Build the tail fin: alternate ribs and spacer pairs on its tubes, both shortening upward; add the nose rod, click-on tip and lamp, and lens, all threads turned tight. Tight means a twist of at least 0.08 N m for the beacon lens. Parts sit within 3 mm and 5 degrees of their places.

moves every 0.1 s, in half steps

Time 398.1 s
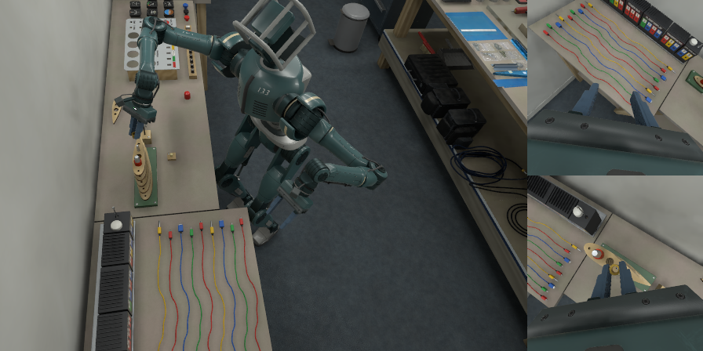C554 R413768475474589463417500556016e419724569 L542770397450574456435501576057e630766448

R500518500
R500536500
R500544500499500498500
R500538500
R500522500
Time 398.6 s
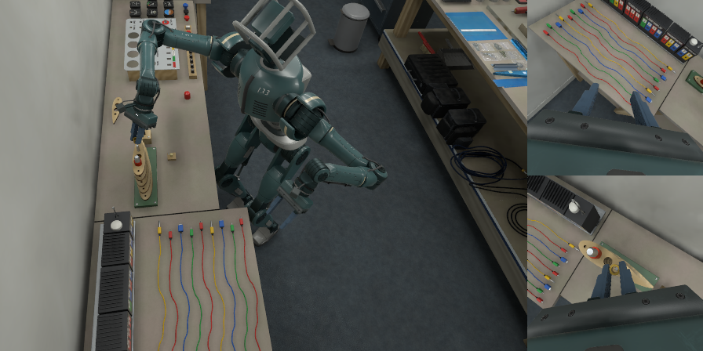C554 R413776475475589462417500556016e418727570 L542770397450574456435501576057e630766448

R500508500
hold
hold
R500508500
R500516500
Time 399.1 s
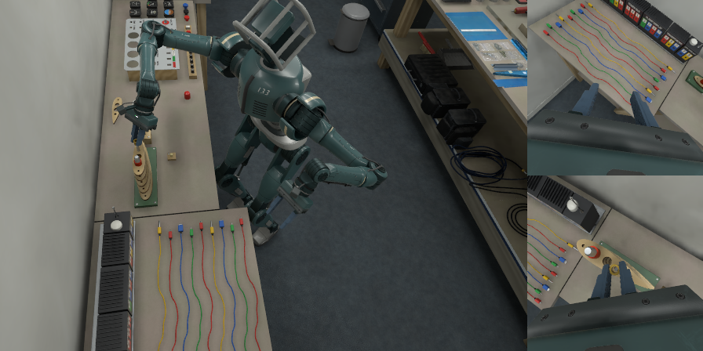C554 R413779475475589463417500556016e418728569 L542770397450574456435501576057e630766448

R501522502
R501526502
R500532500
R500534500
R500530500
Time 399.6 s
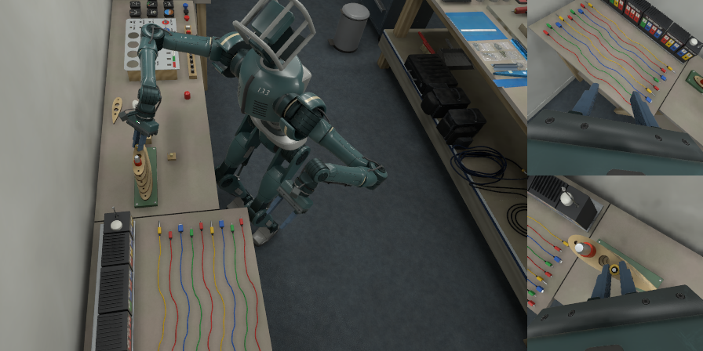C554 R413786475475589463417500556016e417732569 L542770397450574456435501576057e630766448

R500518500
R500508500
hold
hold
R500500500500500500516
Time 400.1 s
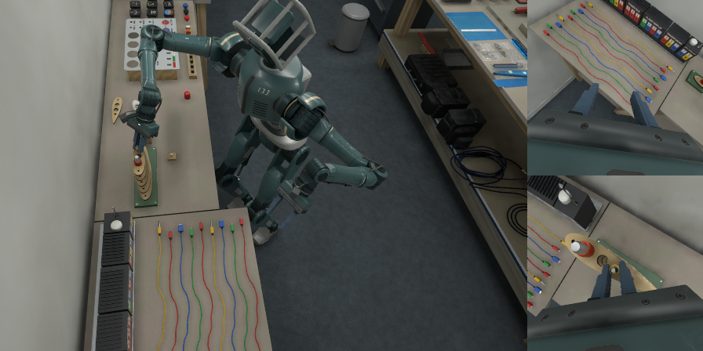C554 R413788475475589462417500556017e417733569 L542770397450574456435501576057e630766448

hold
hold
hold
R500488504500502500523
R502466514
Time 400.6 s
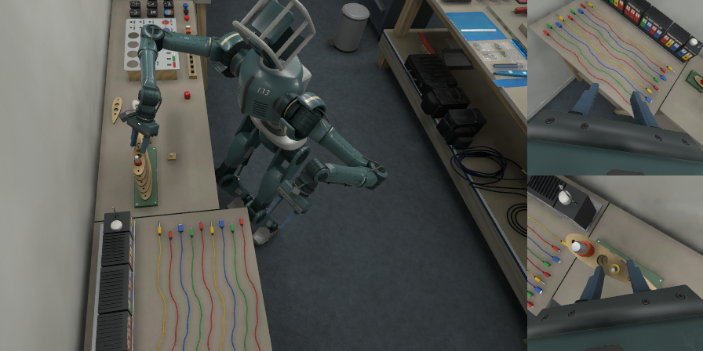C554 R413786476475589463418500557046e417732570 L542770397450574456435501576057e630766448

R498458529501512497500
R484470547505526496500e502478530
R471486557506534495500e502484530
R467492559505536496500e501492532
R467492559505538496500e502492530
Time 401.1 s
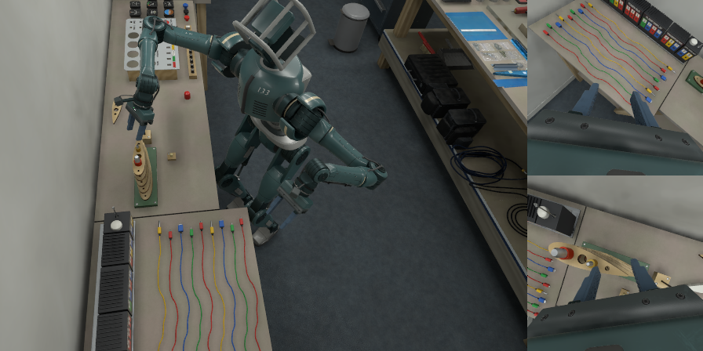C554 R407780489470591473435501576055e418728577 L542770397450574456435501576057e630766448

R467492559506538495500
R469494558506538493500
R469500558504538494500
R469508558504536494500
R469514558504536494500
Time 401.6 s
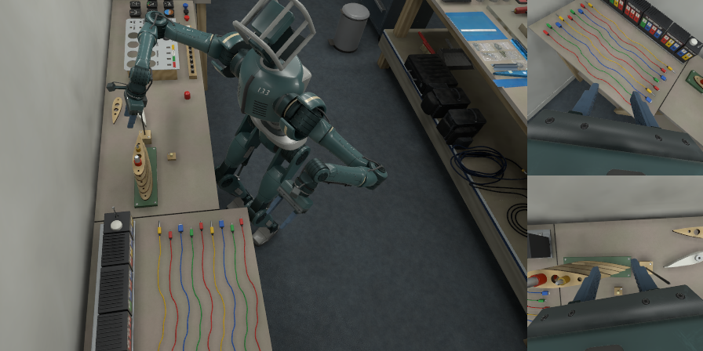C554 R399780505468594487465501594055e418728585 L542770397450574456435501576057e630766448

R471522557501538493500
R472528554501538493500
R472534554501538493500
R472534554499536494500
R473536556499536494500e504512529
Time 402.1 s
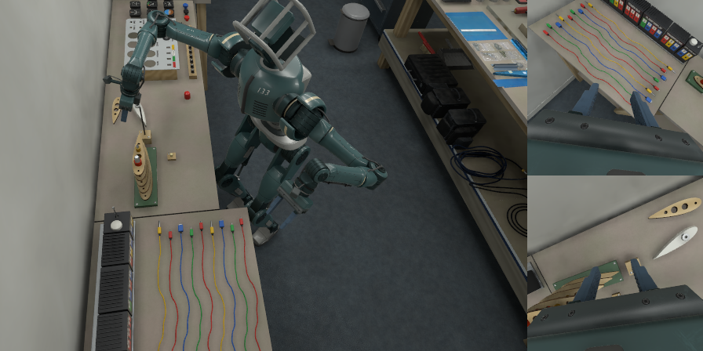C554 R392788519472596498499502600055e418732593 L542770397450574456435501576057e630766448

R473536556499536494500e504510524
R474536554499536494500
R474536554500536491500
R472536554500538491500
R472536554499538494500
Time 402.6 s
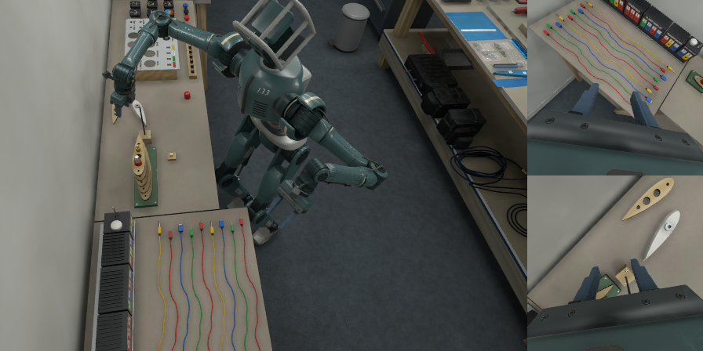C554 R384798534480598506533501594055e420736600 L542770397450574456435501576057e630766448

R474536554498536495500
R474536554498536495500
R474536554497538493500
R473536552497538493500
R473536552496536495500
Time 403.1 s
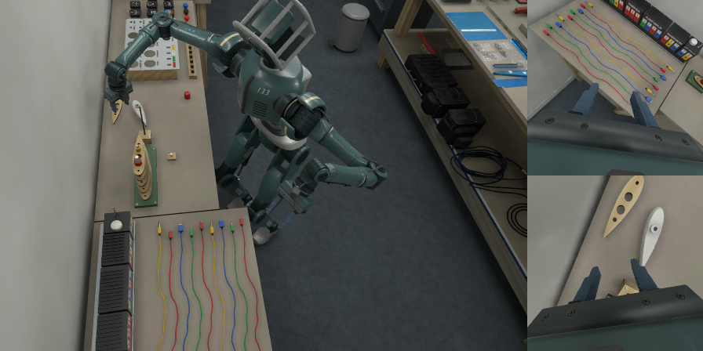C554 R377808548489599509563500578055e421741606 L542770397450574456435501576057e630766448

R473536552495536498500
R471534552494538496500
R472534550494538496500
R472536550494536496500e504508509
R472536550494536496500e504508509
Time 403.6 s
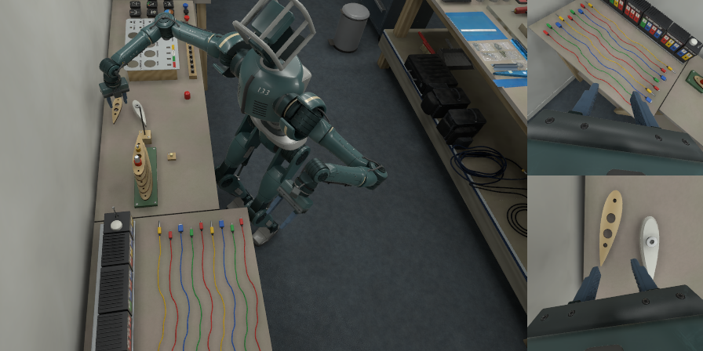C554 R370818562495600507586501551055e423744610 L542770397450574456435501576057e630766448

R471536552494536496500e505508506
R473536552495536498500
R472534550495536498500
R472536550494538496500
R476532544494532496500
